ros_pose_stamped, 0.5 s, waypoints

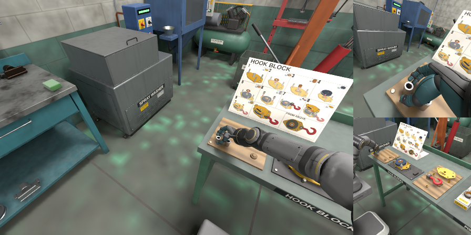R 471 264 27, -15 45 -88, 96 30 -1, 35, tips 13 15 105, 20 63 105, 5 64 105. Base. Camera 9 203 570, 61 38 -70, 53 -85 0
pose: {position: {x: 0.4714, y: 0.2641, z: 0.0266}, orientation: {x: -0.576, y: -0.780, z: -0.143, w: 0.200}}
gripper: {position: 0.0355}
thumb: {thumb_x: 0.0125, thumb_y: 0.0152, thumb_z: 0.1048}
index: {index_x: 0.0196, index_y: 0.0630, index_z: 0.1050}
middle: {middle_x: 0.0049, middle_y: 0.0636, middle_z: 0.1053}
base: {forward: 0.0000, left: 0.0000, turn_left: 0.000}

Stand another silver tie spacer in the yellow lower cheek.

pose: {position: {x: 0.4716, y: 0.2640, z: 0.0269}, orientation: {x: -0.576, y: -0.780, z: -0.143, w: 0.199}}
gripper: {position: 0.0173}
thumb: {thumb_x: 0.0126, thumb_y: 0.0257, thumb_z: 0.1048}
index: {index_x: 0.0196, index_y: 0.0554, index_z: 0.1050}
middle: {middle_x: 0.0055, middle_y: 0.0541, middle_z: 0.1053}
base: {forward: 0.0000, left: 0.0001, turn_left: 0.000}
